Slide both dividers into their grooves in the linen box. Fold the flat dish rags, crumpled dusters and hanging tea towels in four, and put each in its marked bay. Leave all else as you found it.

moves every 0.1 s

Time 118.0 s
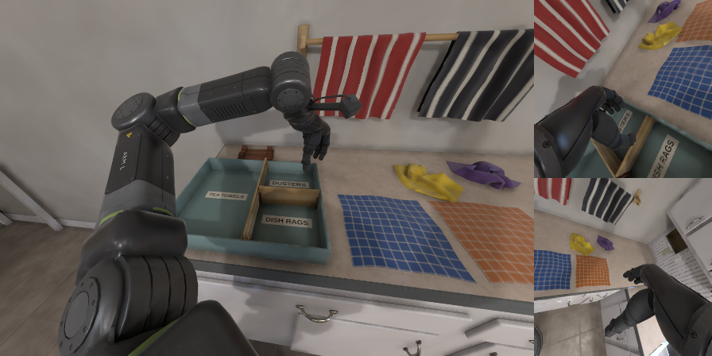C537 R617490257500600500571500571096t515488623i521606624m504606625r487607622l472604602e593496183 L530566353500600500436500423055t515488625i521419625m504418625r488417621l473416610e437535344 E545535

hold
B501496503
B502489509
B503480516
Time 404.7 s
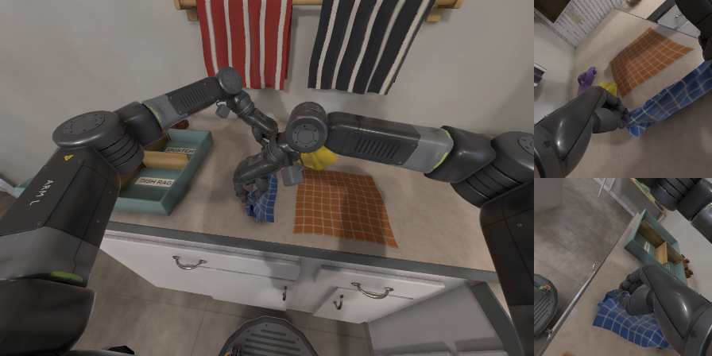C544 R490591321501600499401501514000t514547621i521557625m504554624r490543556l478542551e590549298 L497591372500600501401500514000t515431611i521455621m505461617r490457556l478458551e427549319 E508542

R469506503 L468506503
R469507503 L469507503
R471508503 L471508503
R476507502 L477507502
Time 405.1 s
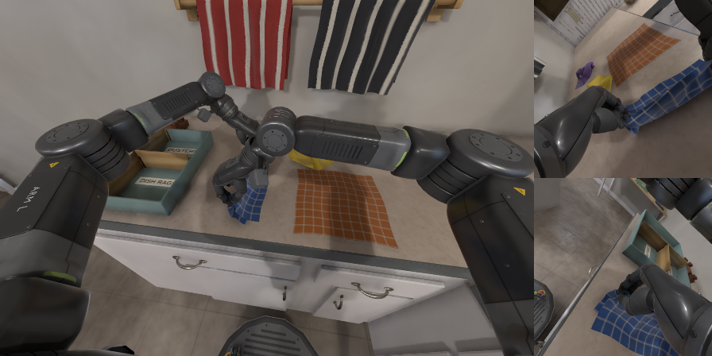C544 R479594323501600499401501514000t514547621i521557625m504554624r490543556l478542551e579550303 L485594373500600501401500514000t515431611i521455621m505461617r490457556l478458551e420552317 E508542

R484506501 L484505501
R492503500 L492503500
hold
L501499499
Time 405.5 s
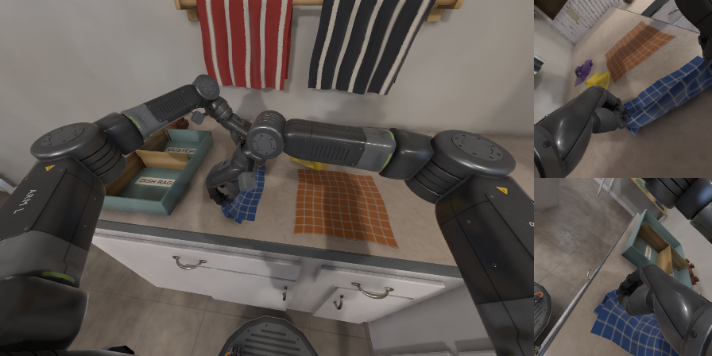C544 R475595323500600499401501514000t514547621i521557625m504554624r490543556l478542551e575551304 L482595374500600501401500514000t515431611i521455621m505461617r490457556l478458551e417553316 E508542

hold
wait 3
L502498499
hold
hold
